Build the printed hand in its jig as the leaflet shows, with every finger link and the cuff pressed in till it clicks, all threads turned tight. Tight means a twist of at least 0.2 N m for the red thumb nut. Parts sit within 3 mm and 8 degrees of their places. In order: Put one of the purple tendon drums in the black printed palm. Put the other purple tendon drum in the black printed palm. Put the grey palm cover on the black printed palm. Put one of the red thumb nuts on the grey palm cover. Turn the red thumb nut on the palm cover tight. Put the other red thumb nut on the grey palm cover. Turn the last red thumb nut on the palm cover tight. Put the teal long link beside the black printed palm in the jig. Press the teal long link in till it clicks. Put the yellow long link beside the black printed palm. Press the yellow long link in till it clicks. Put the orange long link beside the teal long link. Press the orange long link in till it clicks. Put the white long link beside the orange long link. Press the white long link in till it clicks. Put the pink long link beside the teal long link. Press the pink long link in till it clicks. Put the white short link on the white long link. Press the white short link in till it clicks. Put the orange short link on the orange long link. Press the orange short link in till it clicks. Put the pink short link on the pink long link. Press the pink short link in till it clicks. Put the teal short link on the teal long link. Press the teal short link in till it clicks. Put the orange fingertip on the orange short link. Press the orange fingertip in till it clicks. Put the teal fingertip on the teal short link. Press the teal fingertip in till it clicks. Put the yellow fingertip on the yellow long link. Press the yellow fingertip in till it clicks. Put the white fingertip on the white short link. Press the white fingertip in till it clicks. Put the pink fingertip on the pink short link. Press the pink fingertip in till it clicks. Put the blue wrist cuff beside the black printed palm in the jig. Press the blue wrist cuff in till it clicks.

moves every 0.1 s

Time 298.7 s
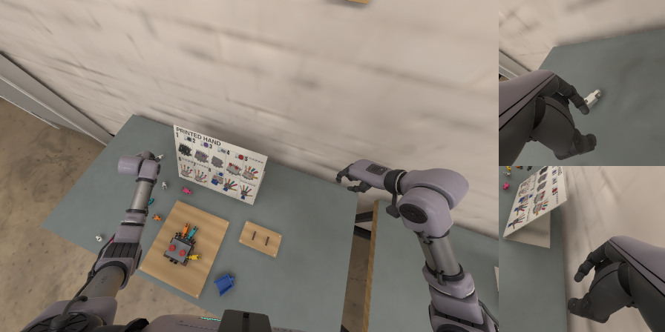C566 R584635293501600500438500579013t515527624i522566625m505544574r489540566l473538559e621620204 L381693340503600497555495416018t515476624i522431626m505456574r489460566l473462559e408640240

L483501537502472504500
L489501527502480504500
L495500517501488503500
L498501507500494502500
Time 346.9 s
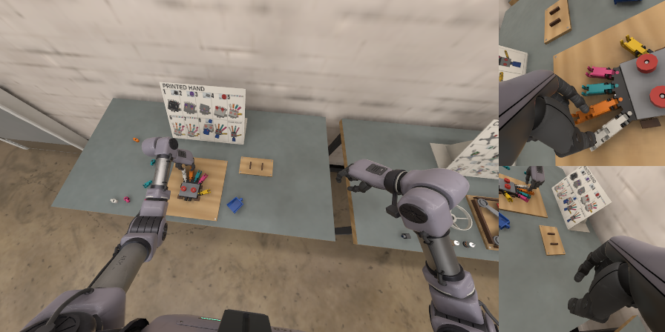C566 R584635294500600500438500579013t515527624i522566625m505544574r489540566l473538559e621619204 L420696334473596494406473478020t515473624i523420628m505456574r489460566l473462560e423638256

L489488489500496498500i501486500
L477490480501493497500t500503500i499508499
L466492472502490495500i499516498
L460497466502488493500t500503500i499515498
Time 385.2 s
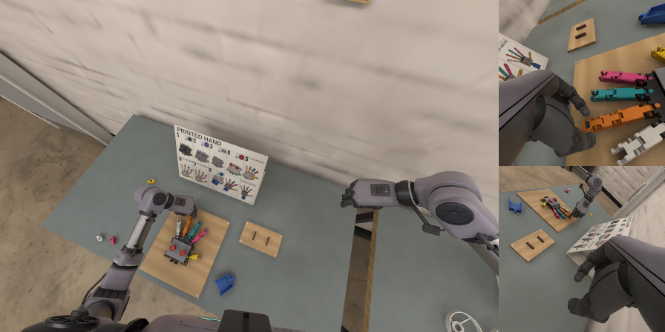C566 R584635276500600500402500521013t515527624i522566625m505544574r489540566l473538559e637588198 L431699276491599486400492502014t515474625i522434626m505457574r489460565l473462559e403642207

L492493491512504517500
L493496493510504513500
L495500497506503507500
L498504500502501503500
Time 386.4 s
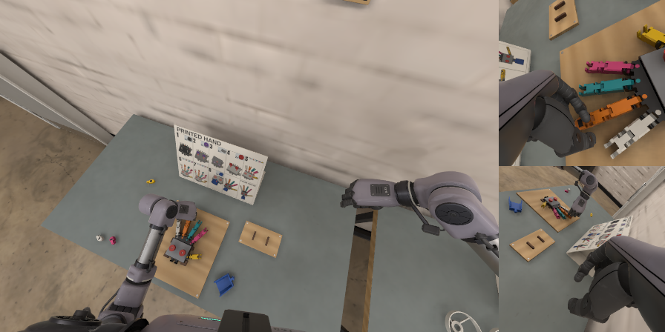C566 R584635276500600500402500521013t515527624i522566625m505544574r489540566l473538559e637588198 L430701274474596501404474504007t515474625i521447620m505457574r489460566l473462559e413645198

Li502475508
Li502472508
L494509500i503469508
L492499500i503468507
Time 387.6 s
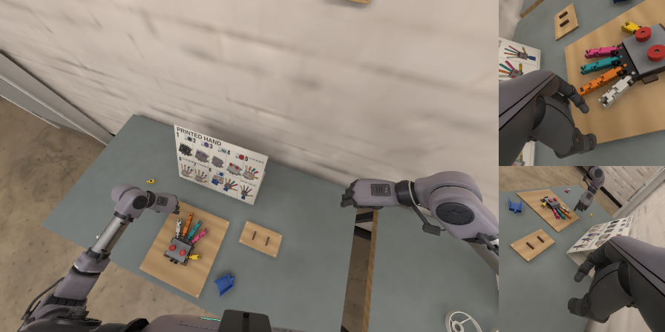C566 R584635276500600500402500521013t515527624i522566625m505544574r489540566l473538559e637588198 L410693281482598501402482511018t515476625i523429626m505457574r489460566l473462559e381626209

L452501521499505492500
L453501520499505492500
L453501520499505492500
L459502517499504494500
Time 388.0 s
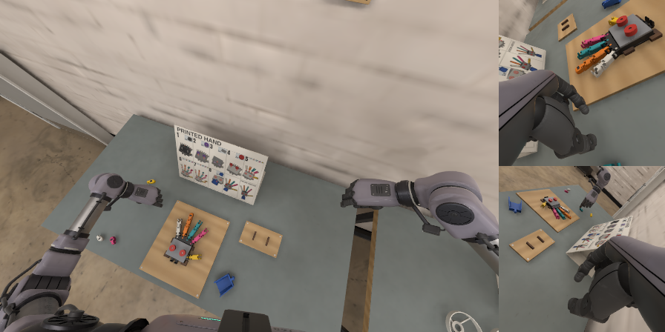C566 R584635276500600500402500521013t515527624i522566625m505544574r489540566l473538559e637588198 L393693289493600501402493517018t515476625i522430626m505457574r489460566l473462559e376620221

L467502515499503495500
L478501509499503497500
L487501506
L493501502500501500500
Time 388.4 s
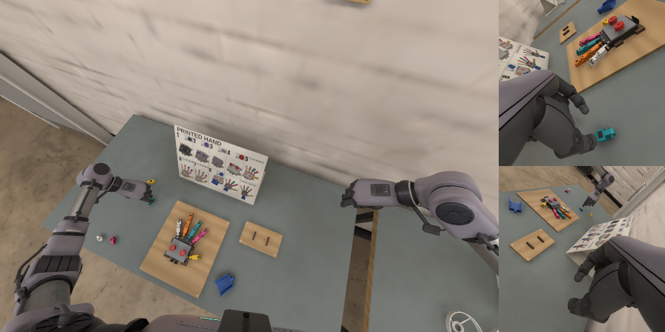C566 R584635276500600500402500521013t515527624i522566625m505544574r489540566l473538559e637588198 L380693295500600500402500522018t515476625i522430626m505457574r489460566l473462559e379621230

hold
hold
hold
L500508500
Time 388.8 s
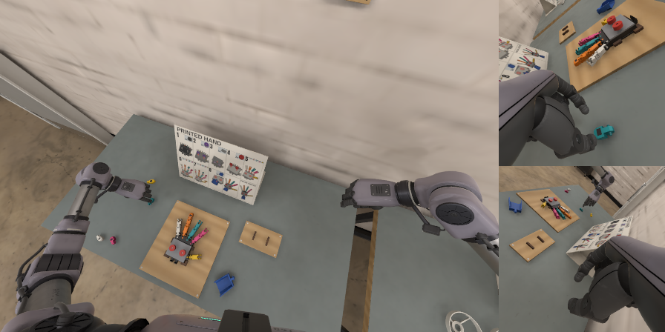C566 R584635276500600500402500521013t515527624i522566625m505544574r489540566l473538559e637588198 L380694295500600500402500522018t515476625i522430626m505457574r489460566l473462559e379621231

L500517500
L501523501
L500524501500499500500t500499500i500501500
L500519500t500495500i500505500
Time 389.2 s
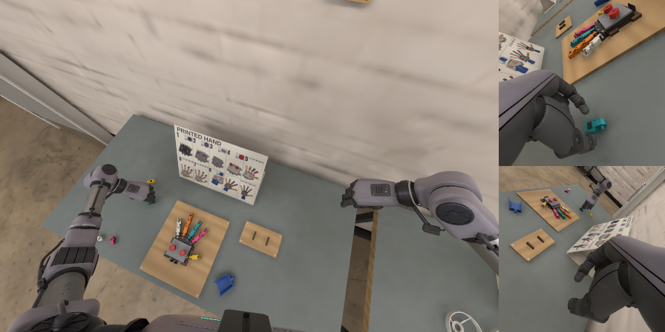C566 R584635276500600500402500521013t515527624i522566625m505544574r489540566l473538559e637588198 L380703295501600500402501521017t515476625i522431625m505457574r489460566l473462559e384626235

L500511499
L500504500t500495500i500505500
Lt500495500i500505500
Lt500495500i500505500
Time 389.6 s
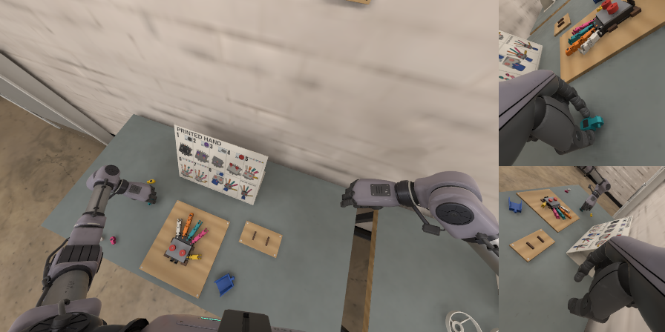C566 R584635276500600500402500521013t515527624i522566625m505544574r489540566l473538559e637588198 L380705295500600500402500521008t515470625i522437626m505457574r489460566l473462559e386627236

Lt500495500i500505500
Lt500499500
Lt501495498i500505498
Lt501489496i499510496m500500497r500500497l500500498
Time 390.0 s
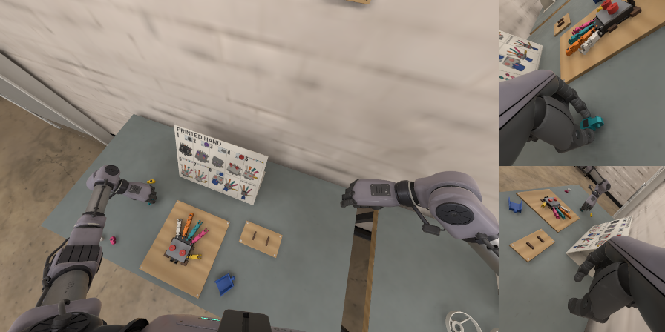C566 R584635276500600500402500521013t515527624i522566625m505544574r489540566l473538559e637588198 L380705295500600500402500521005t515468625i522440626m505457574r489460566l473462559e386627236

L500499500t502485495i499513495
L500490500i499513495m500500497r500500497l500500497
L502480499m500500497r500500497
L509473496500501502500m500500497l500500498
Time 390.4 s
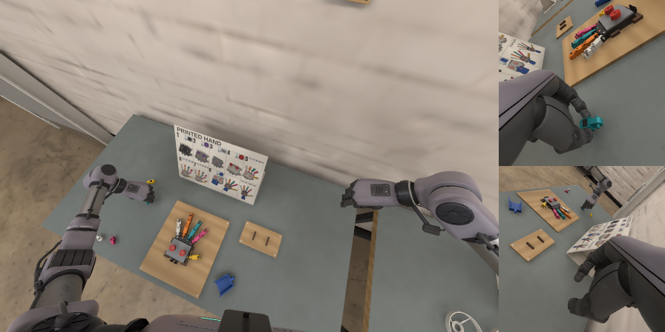C566 R584635276500600500402500521013t515527624i522566625m505544574r489540566l473538559e637588198 L380699295499600500402499521004t514467624i522440625m505456570r489460561l473462556e383625233

L519472493501501503500i499513495m500500497r500500497l500500498
L534480488502501504500
L545490484502501504500m500500497r500499497l500499498
L552497482503502504500
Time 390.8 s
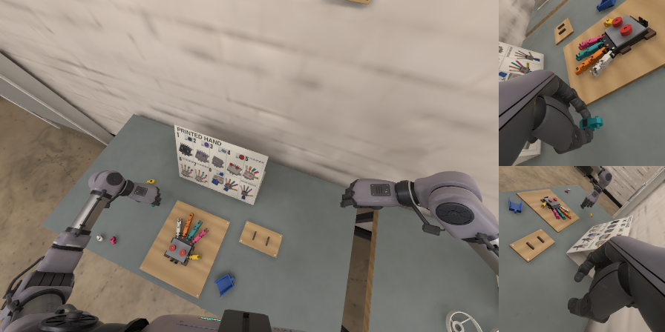C566 R584635276500600500402500521013t515527624i522566625m505544574r489540566l473538559e637588198 L395692289492600503403492523004t514467624i522440625m505456567r488459558l473462554e377621221

L554499482503502505500m500500497r500499498l500499498
L554500481503502506500
L553500482503502505500m500499498r500499499l500499498
L553500482503502505500
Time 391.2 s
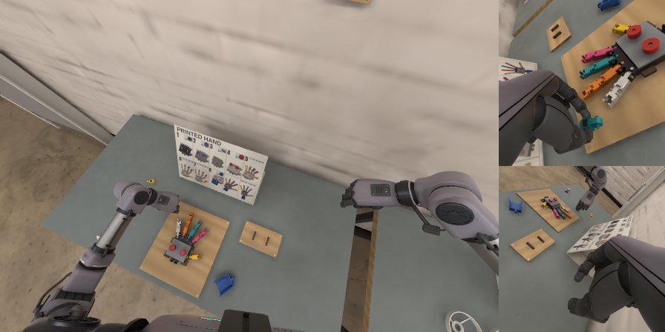C566 R584635276500600500402500521013t515527624i522566625m505544574r489540566l473538559e637588198 L417692282485598508405483525004t514467624i522440625m505456564r488458557l472461552e386630210

L554500482503502506500
L555500482503502506500
L553501482503502506500
L545506484503501506500
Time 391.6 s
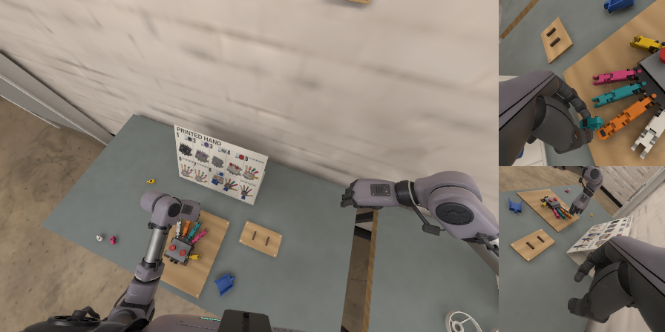C566 R584635276500600500402500521013t515527624i522566625m505544574r489540566l473538559e637588198 L439692274477596514407474526004t514467624i522440625m505455564r488458557l472460551e420647200

L536511487502501505500
L521514493
L509514497t504487496m500499499r500499499l500499499
L501510499500501501500
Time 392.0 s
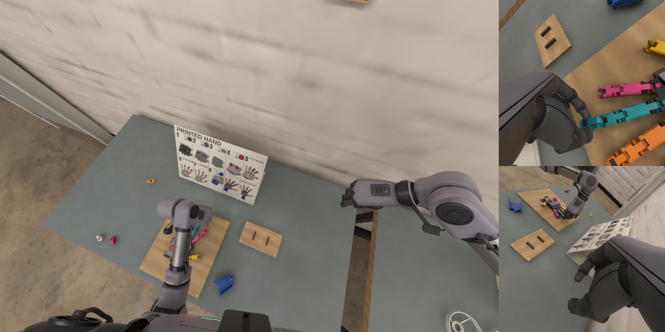C566 R584635276500600500402500521013t515527624i522566625m505544574r489540566l473538559e637588198 L447697272474595515408470527005t514467624i522440625m505455563r488457556l472460551e443650196

hold
hold
hold
L500502500500496499500
